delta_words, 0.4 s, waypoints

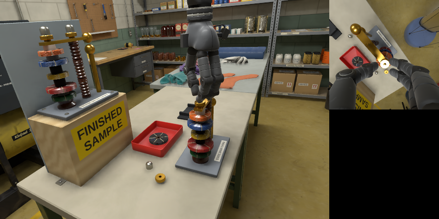R 82 188 521, 0 100 0, 35 0 -94, 27, tips 0 -26 176, 15 22 177, -15 25 178. Base. Camera 1306, -3 41 91, 100 8 0

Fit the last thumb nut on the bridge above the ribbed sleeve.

R left 26 up 18 near 15 ccw 18 open 9t500496500i500506500m500504500 B500500500
